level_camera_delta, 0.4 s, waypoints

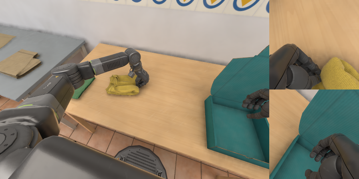R 414 363 168, 0 100 0, 32 0 95, 26, tips 15 26 124, 21 68 125, 4 67 126, -13 67 122, -28 70 109. L 20 550 439, -30 95 4, -94 -30 12, 0, tips 15 -37 125, 21 -50 125, 4 -49 126, -12 -47 122, -28 -49 109. Base. Head 18 51. Camera 565, -1 80 60, 100 2 0

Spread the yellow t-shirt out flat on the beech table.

R500500500500500500501t500499500i500500500m500501500r500500500l500499500 L498491500500500499500t504467484i497518491m500508496r500499500l500499500 B500500500
